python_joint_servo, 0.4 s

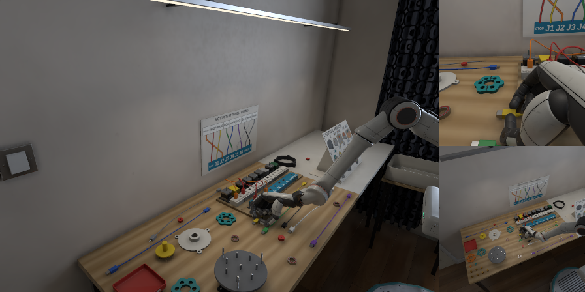R joints -28 56 96 24 -37 49, 752 380 6, 32 57 -76, 94 -29 17, 2, tips 24 48 155, 26 82 158, 9 62 105, -14 57 94, -30 55 84. Torso joints 536. Base. Camera 302 1261 717, 56 -75 -35, -80 -60 1
arm.servo_j([-0.488, 0.978, 1.669, 0.426, -0.654, 0.847])
arm.gripper.move(0.002)
arm.move_thumb(0.024, 0.048, 0.155)
arm.move_index(0.026, 0.082, 0.158)
arm.move_middle(0.009, 0.062, 0.105)
arm.move_ring(-0.014, 0.057, 0.094)
arm.move_little(-0.030, 0.055, 0.084)
torso.move(0.536)
base.move(0.000, 0.000, 0.000)

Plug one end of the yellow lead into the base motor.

arm.servo_j([-0.488, 0.979, 1.669, 0.425, -0.656, 0.849])
arm.gripper.move(0.000)
arm.move_thumb(0.025, 0.061, 0.148)
arm.move_index(0.028, 0.067, 0.150)
arm.move_middle(0.009, 0.061, 0.100)
arm.move_ring(-0.014, 0.057, 0.090)
arm.move_little(-0.029, 0.056, 0.080)
